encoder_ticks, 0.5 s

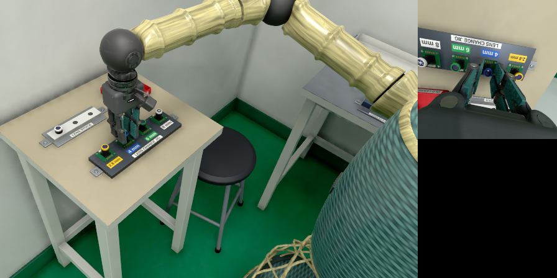R joints 102 9 85 90 102 87 -91, 692 202 855, 0 0 -100, 14 99 0, 24. Torso joints 453. Base. Camera 230 625 1480, 33 -63 -71, -80 -59 15
3204,2150,3020,3075,3205,3040,1007,24,453,0,0,2048

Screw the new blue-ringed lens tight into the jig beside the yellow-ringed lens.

3188,2150,3041,3077,3185,3058,626,9,453,0,0,2048
